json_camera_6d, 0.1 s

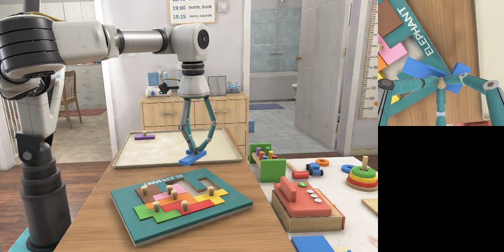R 18 60 796, 4 96 27, 58 -24 78, 10, tips 0 -11 198, 10 6 200, -10 6 200. Base. Camera 366, -4 -96 -27
{"arm": {"position": [0.018, 0.060, 0.796], "rotation": [-0.816, -0.126, 0.565, 0.577, -0.239, 0.781], "gripper": 0.010, "thumb": [0.000, -0.011, 0.198], "index": [0.010, 0.006, 0.200], "middle": [-0.010, 0.006, 0.200]}, "base": [0.000, 0.000, 0.000]}

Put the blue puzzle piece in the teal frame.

{"arm": {"position": [0.006, 0.068, 0.767], "rotation": [-0.975, -0.027, 0.222, 0.221, -0.269, 0.937], "gripper": 0.000, "thumb": [0.000, 0.001, 0.195], "index": [-0.008, -0.004, 0.192], "middle": [0.008, -0.005, 0.192]}, "base": [0.000, 0.000, 0.000]}
